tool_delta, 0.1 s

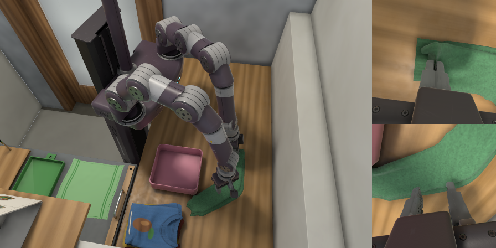R 147 1081 411, 3 100 -6, 91 0 42, 40. L 222 1111 602, 27 96 -6, -17 -1 -99, 3. Base. Camera 1957, -1 83 56, 100 1 0

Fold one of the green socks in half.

R500478498500501500500 L498504505500498500497 B500500500
